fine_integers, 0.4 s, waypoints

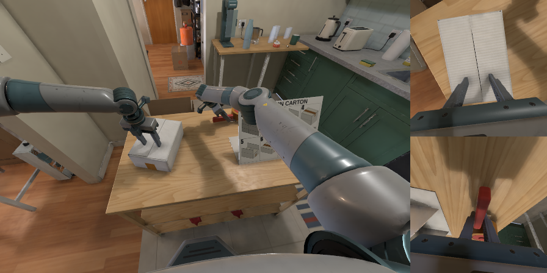R 803 -253 38, 6 -61 -79, 99 11 0, 22. L 592 179 118, 13 -4 -99, -30 -96 0, 61. Base. Head -8 48. Camera 134 -10 643, 66 -9 -75, -14 -99 0
80260,-25286,3763,17322,19282,-5903,2182,59229,17886,11792,30769,-4663,2147,6148,0,0,0,-1412,8386

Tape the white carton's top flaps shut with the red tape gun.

80114,-19205,12763,18977,19928,-2692,7,59246,18011,11148,30756,-4615,2164,6163,3,-5,-3,-1384,8377
